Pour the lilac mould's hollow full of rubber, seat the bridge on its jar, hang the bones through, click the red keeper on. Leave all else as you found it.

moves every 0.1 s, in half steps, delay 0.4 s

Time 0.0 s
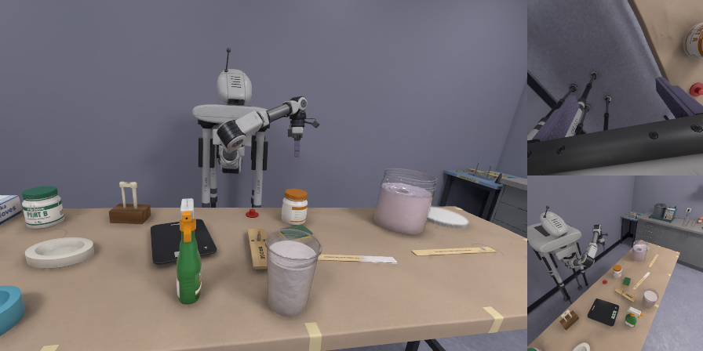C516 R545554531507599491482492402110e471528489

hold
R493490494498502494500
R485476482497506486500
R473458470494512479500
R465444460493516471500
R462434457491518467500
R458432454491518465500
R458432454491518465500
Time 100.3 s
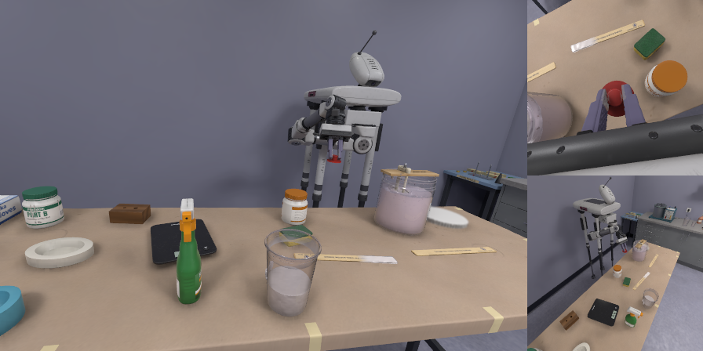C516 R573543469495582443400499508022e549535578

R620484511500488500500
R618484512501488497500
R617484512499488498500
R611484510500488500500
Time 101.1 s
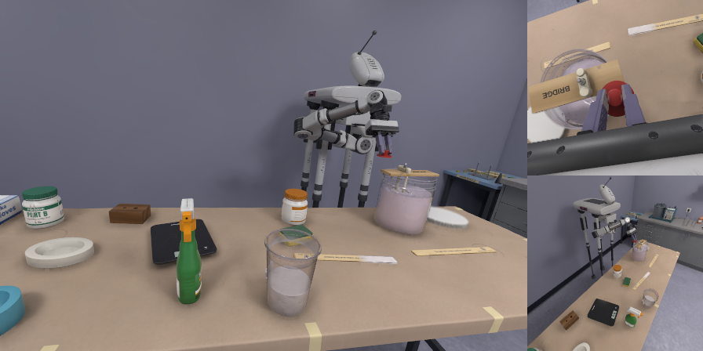C516 R621536474505582443400500491022e553523561

R500500500
hold
hold
hold
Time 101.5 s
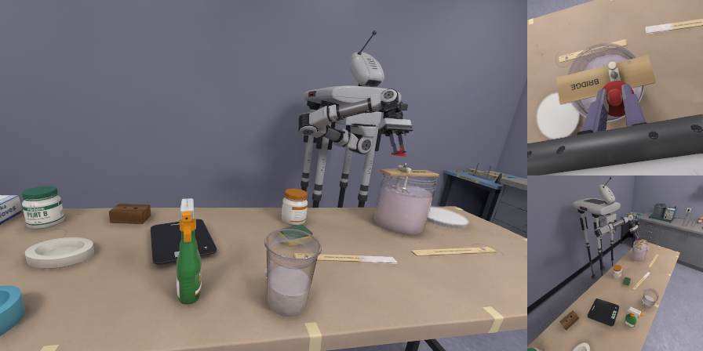C516 R633534475507582444401499486022e557517553

hold
R499500498
hold
hold
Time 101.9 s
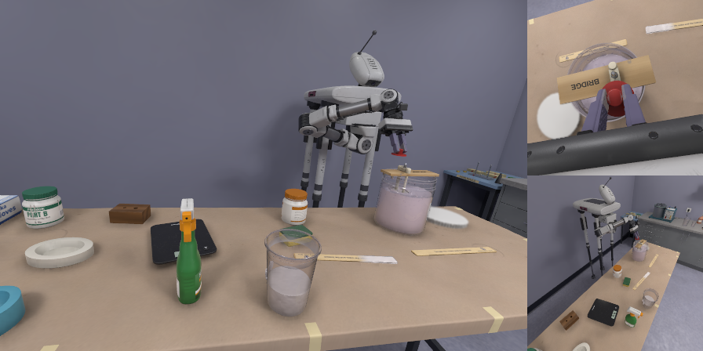C516 R633534475507582444401500486022e557518553

hold
R503502480
R505506457
R509510445e513508463
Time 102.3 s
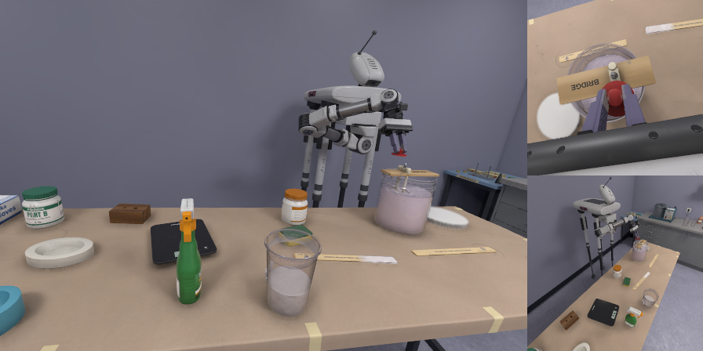C516 R633534474507582444401500486022e557518552

R507514448
R504516466
R500516485
R501510497
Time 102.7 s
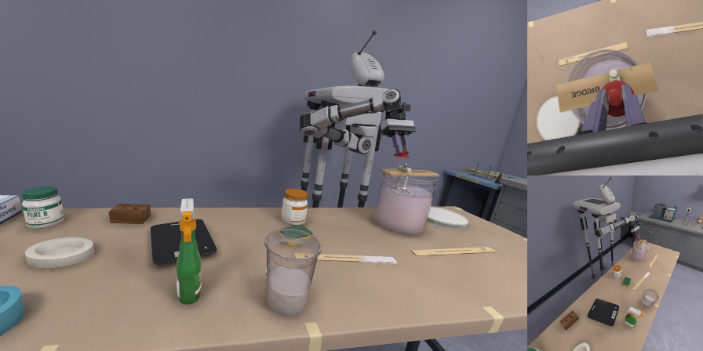C516 R633535469507583444401500486022e559517550

hold
hold
hold
R500504500
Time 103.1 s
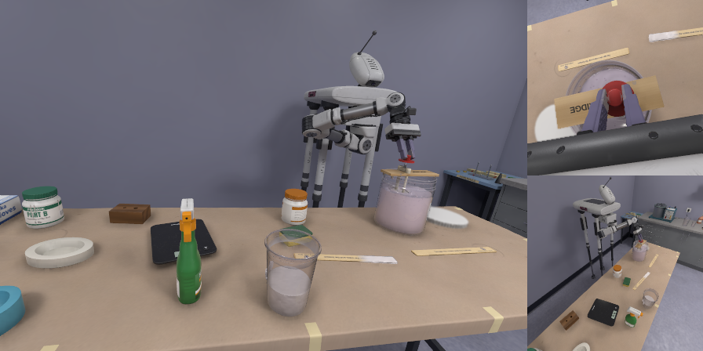C516 R634538463507582444401500486022e560519545

R501506502
R501510502
R500510500
R500510500
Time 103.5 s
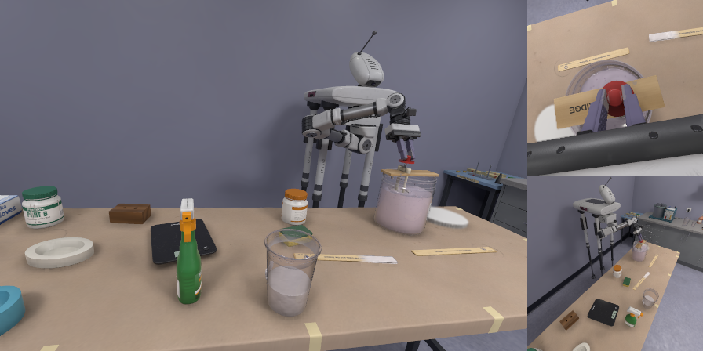C516 R634539463507582444401500486022e560519545

R500510500
hold
hold
hold
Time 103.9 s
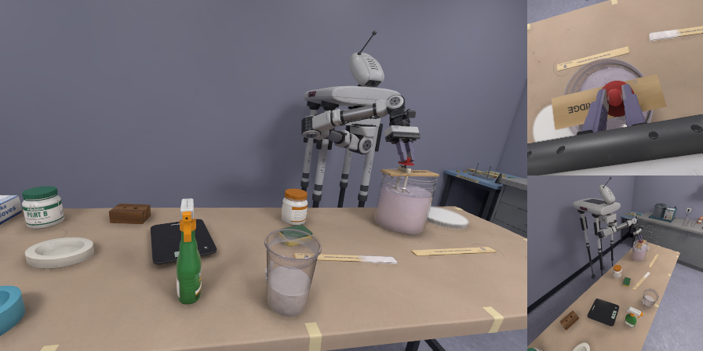C516 R634541463507582444401500486022e560520545

R500504500
R500510500
R501514497
R500516496
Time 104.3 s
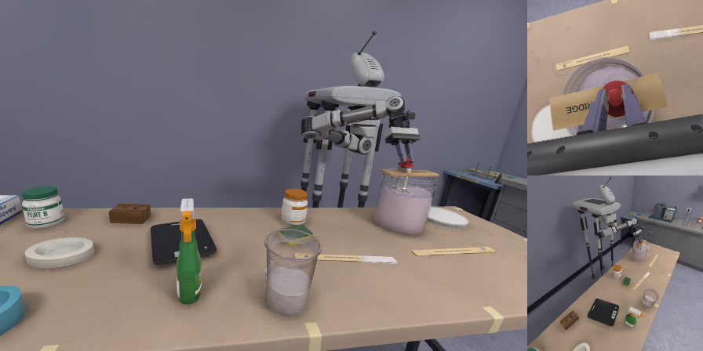C516 R635542463507582444401500486022e560521545

R500524494
R501530491
R500536489
R500538489
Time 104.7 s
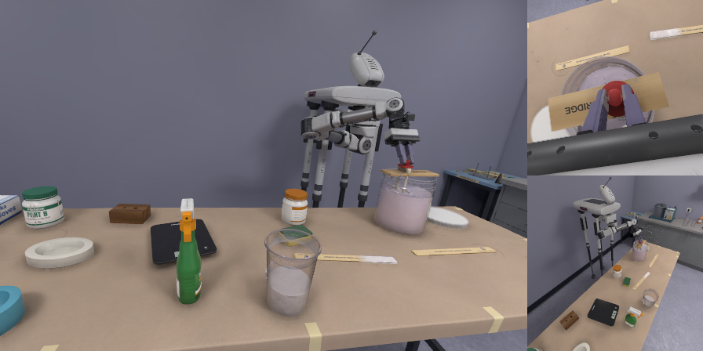C516 R635543463508582443401500486022e560522545

R502538488
hold
hold
R500534489
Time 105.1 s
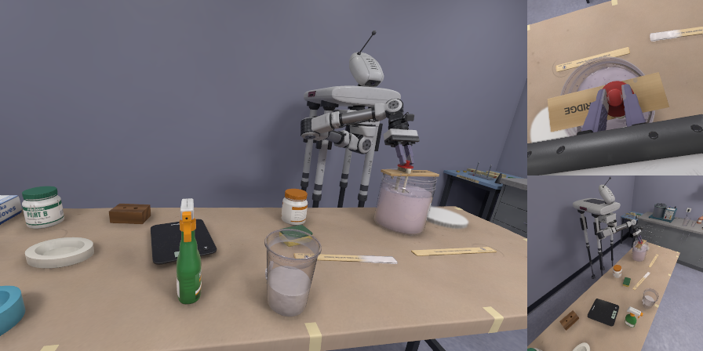C516 R635543463508581442401500486022e559522545

R502524493
R500514496
R501506497
R500498500
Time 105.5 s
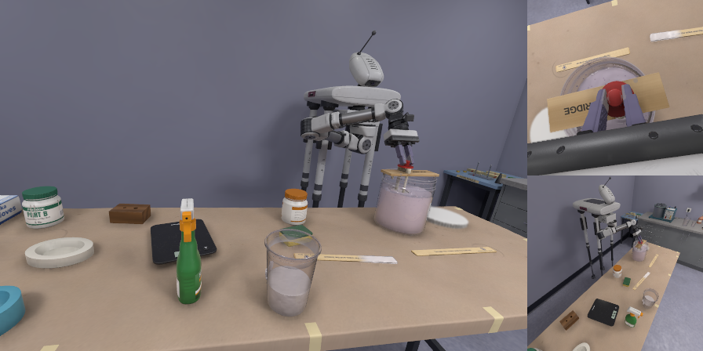C516 R635543463508581442401500486022e559523545

R500494500
R501490502
hold
hold
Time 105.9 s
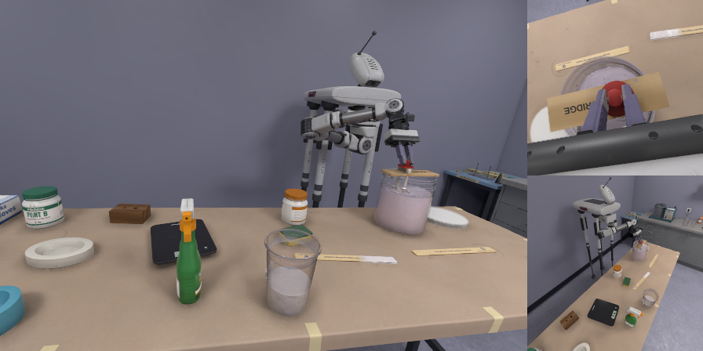C516 R635543463507582443401500486022e560522545

hold
hold
hold
hold
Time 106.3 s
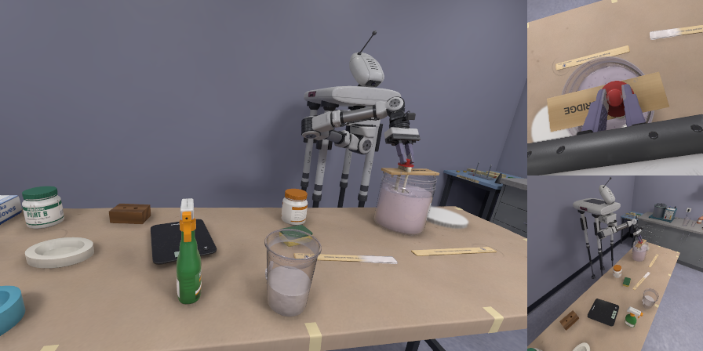C516 R635542463507583444401500486022e560521545

hold
R500502500
hold
R500504500
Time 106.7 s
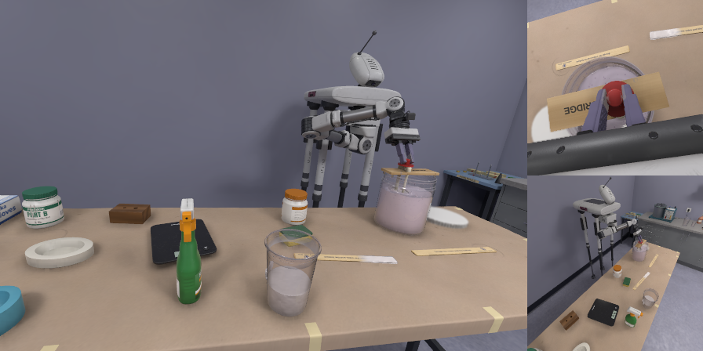C516 R635542463507582444401500486022e560521545

hold
R500502500
hold
hold
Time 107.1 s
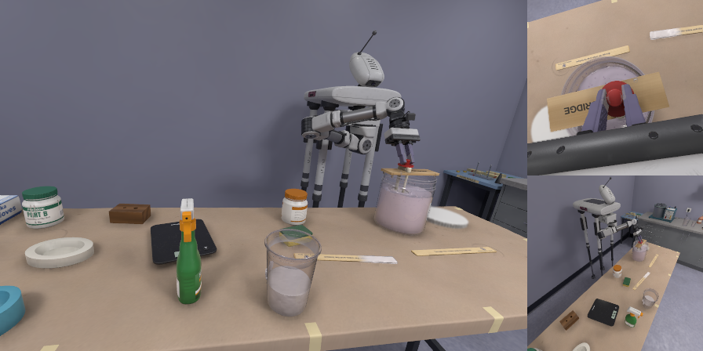C516 R635542463507582444401500486022e560521545

R500500500500500500526
hold
hold
hold
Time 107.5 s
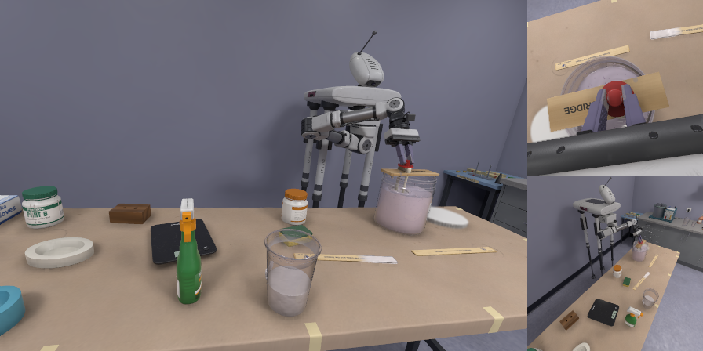C516 R635543463507582444401500486022e560521545

hold
hold
hold
hold
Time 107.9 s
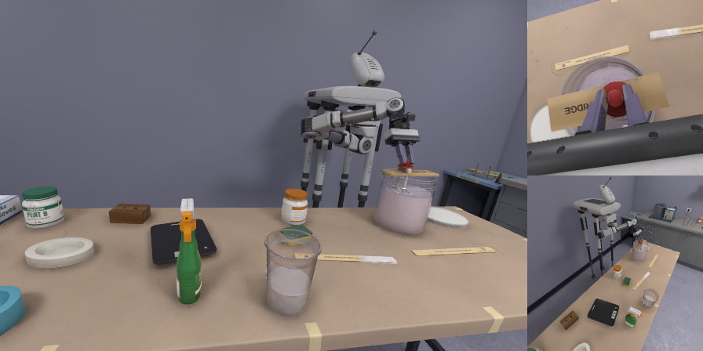C516 R635543463507582444401500486032e560521545

R500480504
R499458513
R495440536495500498500
R493436559490498497500
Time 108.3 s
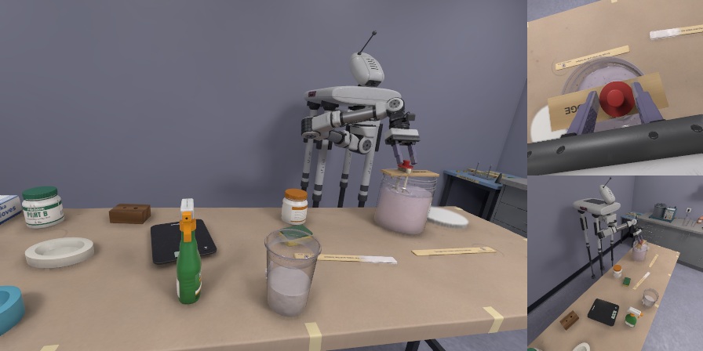C516 R635543463507582444401500486048e560521545

R489438577487500499500
R488446584487500499500
R490460573488500498500
R493472554491500499500
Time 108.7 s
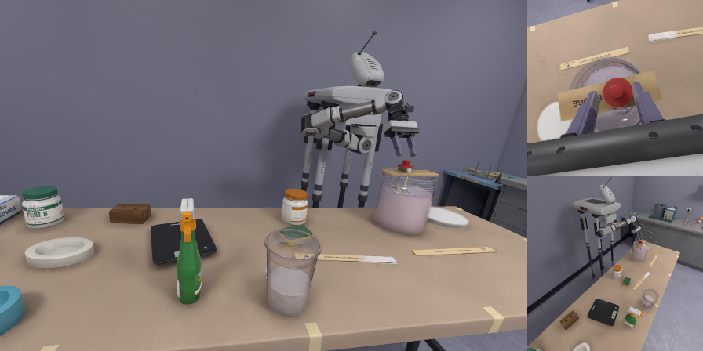C516 R634534468508581442401500486048e560518547

R496484529496500500500
hold
hold
hold
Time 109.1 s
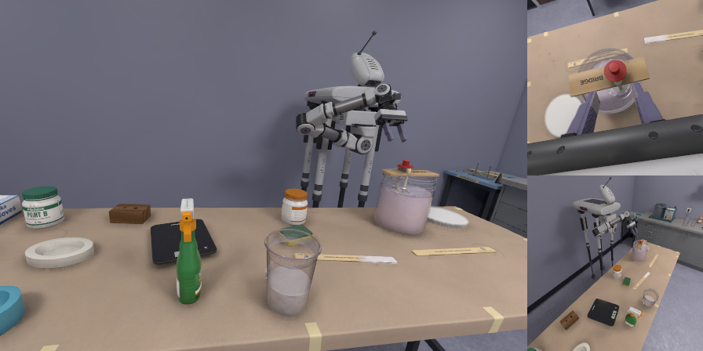C516 R632524483509575435401500486048e555517559

hold
hold
hold
hold
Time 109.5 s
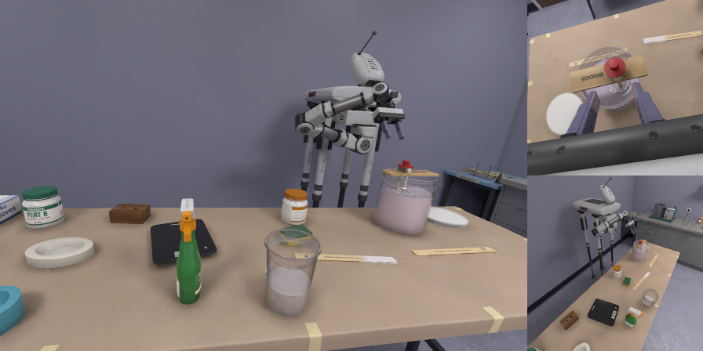C516 R631522486509574434401500486048e554517562

hold
hold
hold
hold
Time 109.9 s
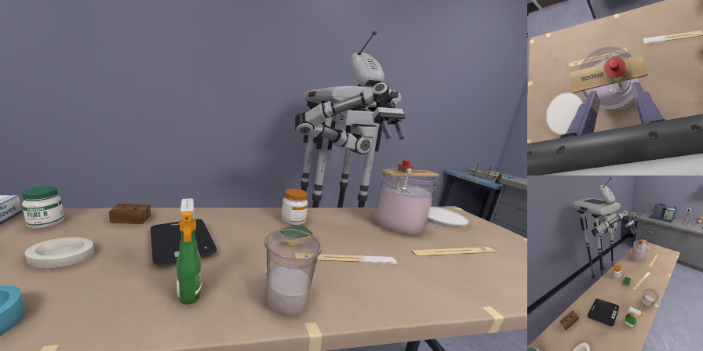C516 R631522486509575434401500486048e554517562

hold
hold
hold
hold
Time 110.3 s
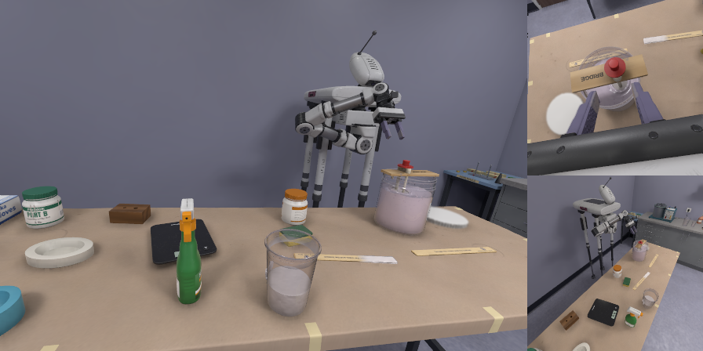C516 R631522486509575434401500486048e554517562

hold
hold
hold
hold
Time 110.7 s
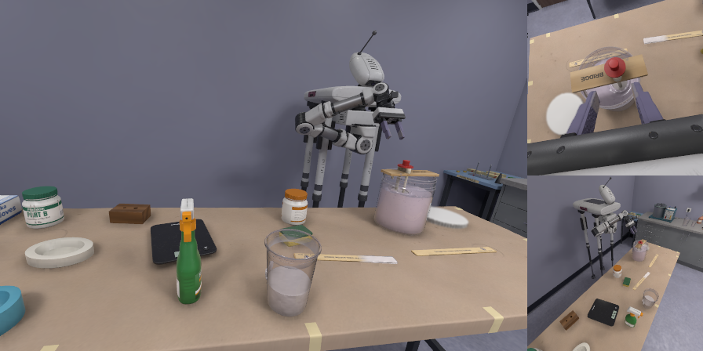C516 R631522486509575434401500486048e554517562

done
